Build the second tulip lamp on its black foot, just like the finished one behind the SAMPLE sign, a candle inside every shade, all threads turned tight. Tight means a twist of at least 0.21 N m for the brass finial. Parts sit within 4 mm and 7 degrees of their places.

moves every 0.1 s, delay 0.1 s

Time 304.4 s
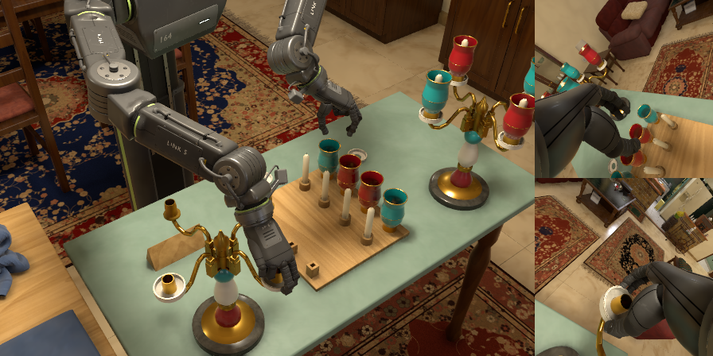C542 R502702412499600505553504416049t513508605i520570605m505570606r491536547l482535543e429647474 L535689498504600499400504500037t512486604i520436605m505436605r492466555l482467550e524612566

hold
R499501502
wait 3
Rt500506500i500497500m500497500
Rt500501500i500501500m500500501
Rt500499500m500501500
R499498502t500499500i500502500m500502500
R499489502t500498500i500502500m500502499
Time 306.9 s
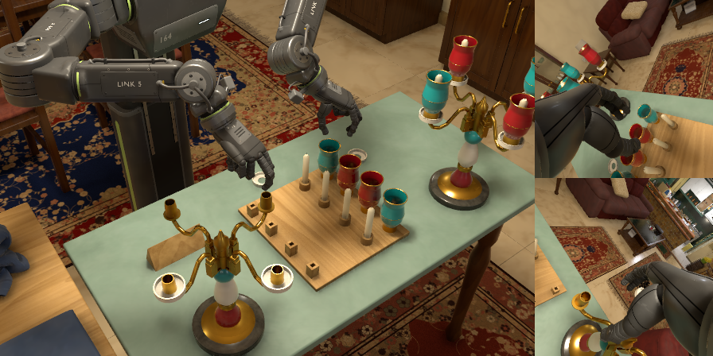C542 R488679458499600501585501448068t513499605i520580605m505579606r492533556l482533549e392634470 L535689498504600499400504500037t512486604i520436605m505436605r492466555l482467550e524613566

R482507572501482500500
R486515571501481500500
R492526568501481500500
R498535564501481500500
R503543560501482500500
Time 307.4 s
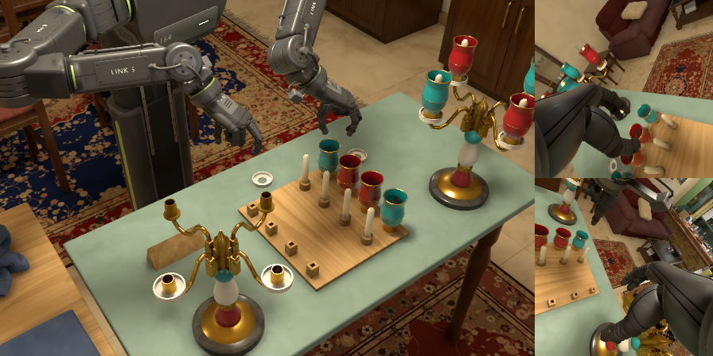C542 R483686484499600501596501470068t513499605i520580605m505579606r492533556l482533550e388637471 L535689498504600499400504500037t512486604i520436605m505436605r492466555l482467550e524613566

R507549556501483500500
R508552553501483500500e529522496 Le501502499
R509553552500483500500
R509553552500483500500
R509553552500483499500
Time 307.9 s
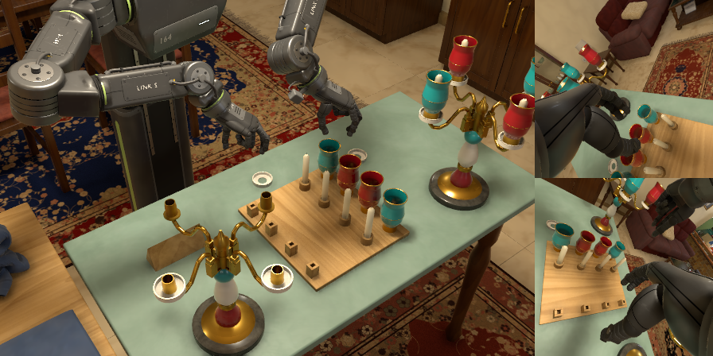C542 R486706505499600501600501493068t513499605i520580605m505579606r492533556l482533550e399646469 L535689498504600499400504500037t512486604i520436605m505436605r492466555l482467550e524613566

R509552551500483499500
R509552551500483499500
R509553551500483499500e537537510
R509553551500483499500
R509553551500484499500
